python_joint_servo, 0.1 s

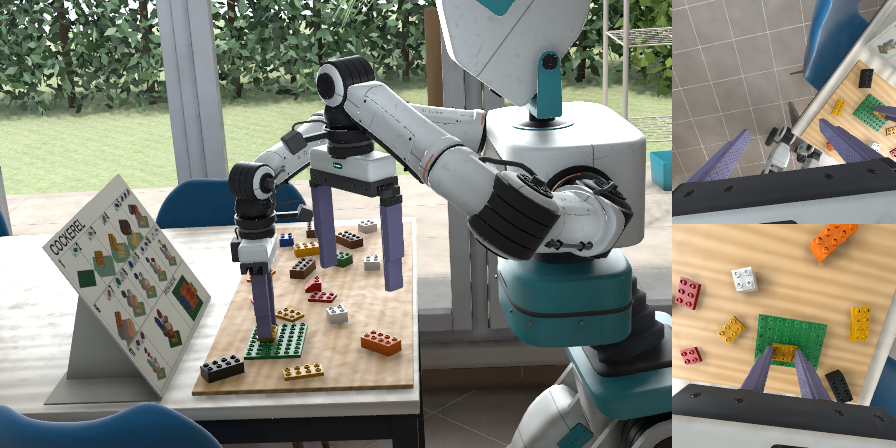R joints 104 4 -112 62 -67 79 -123, 545 -19 39, 0 0 -100, 7 100 0, 41. L joints 122 59 -87 105 -64 115 -90, 379 295 246, -1 0 -100, 62 -78 -1, 128. Torso joints 228. Base. Camera 387 1606 733, 1 -95 -30, -100 1 -7
right.servo_j([1.822, 0.067, -1.954, 1.080, -1.171, 1.384, -2.146])
right.gripper.move(0.041)
left.servo_j([2.126, 1.022, -1.510, 1.824, -1.124, 2.006, -1.563])
left.gripper.move(0.128)
torso.move(0.228)
base.move(0.000, 0.000, 0.000)

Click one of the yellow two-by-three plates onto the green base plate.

right.servo_j([1.818, 0.066, -1.955, 1.080, -1.174, 1.381, -2.145])
right.gripper.move(0.031)
